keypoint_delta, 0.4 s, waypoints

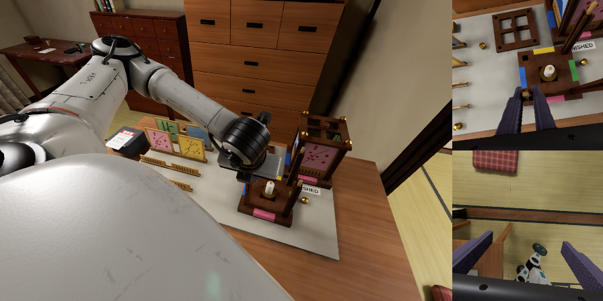R 632 123 -268, 0 100 0, -38 0 -92, 128. L 71 433 332, 15 90 41, 95 0 -33, 17. Base. Head 46 45. Camera 624, 0 70 71, 100 0 0

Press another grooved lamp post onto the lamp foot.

R501500501498501501501501499 L502518502484500506516500494 B500500500 E499500
